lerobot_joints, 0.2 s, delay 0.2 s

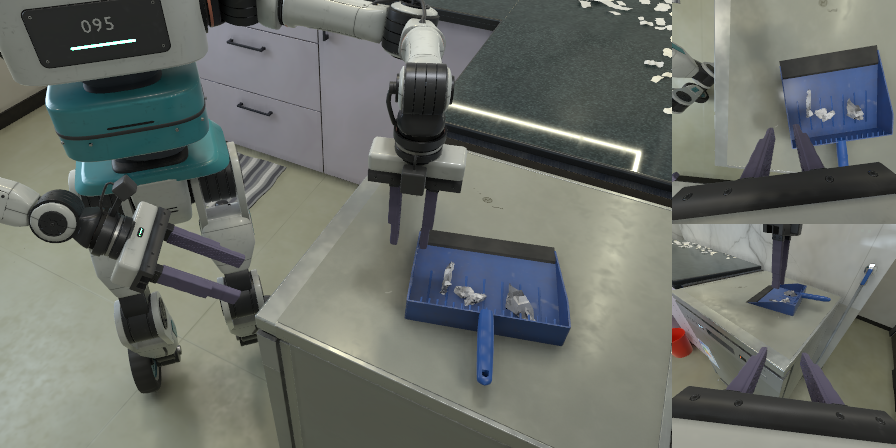R joints 95 22 -120 101 -116 4 -153, 476 122 87, 22 82 -53, 97 -25 0, 62. L joints 77 59 -66 84 -98 102 -7, 503 400 118, 0 0 -100, 50 87 0, 34. Torso joints 371. Camera 1060 128 728, -70 19 -69, 28 96 -2
{"right_j1.pos": 95.0, "right_j2.pos": 22.3, "right_j3.pos": -119.7, "right_j4.pos": 100.9, "right_j5.pos": -116.2, "right_j6.pos": 4.3, "right_j7.pos": -153.2, "right_grip.pos": 48, "left_j1.pos": 77.0, "left_j2.pos": 58.6, "left_j3.pos": -66.2, "left_j4.pos": 83.9, "left_j5.pos": -98.5, "left_j6.pos": 101.8, "left_j7.pos": -6.7, "left_grip.pos": 27, "t1.pos": 371.2}

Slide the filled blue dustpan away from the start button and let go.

{"right_j1.pos": 95.0, "right_j2.pos": 22.2, "right_j3.pos": -119.8, "right_j4.pos": 100.8, "right_j5.pos": -116.1, "right_j6.pos": 4.3, "right_j7.pos": -153.2, "right_grip.pos": 48, "left_j1.pos": 80.4, "left_j2.pos": 63.5, "left_j3.pos": -62.7, "left_j4.pos": 95.8, "left_j5.pos": -92.5, "left_j6.pos": 109.5, "left_j7.pos": 1.1, "left_grip.pos": 27, "t1.pos": 371.2}
